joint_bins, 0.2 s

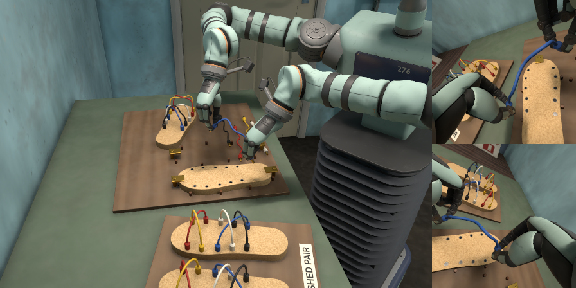R joints 69 91 -46 120 102 -74 69, 509 -277 161, -8 13 -99, 99 11 -7, 0, tips 14 30 105, 13 49 105, 6 38 53. L joints 110 19 -81 88 91 -87 130, 498 -161 120, -11 -25 -96, -99 -1 12, 0, tips 13 -32 104, 13 -51 105, 6 -36 56. Torso joints 172. Base. Camera 1087 258 632, -62 -56 -56, -67 74 0

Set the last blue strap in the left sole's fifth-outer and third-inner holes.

115 131 131 125 130 151 116 0 128 128 128 128 128 128 128 128 128 120 133 129 137 109 140 134 0 128 128 128 128 128 128 128 128 127 128 128 128 128
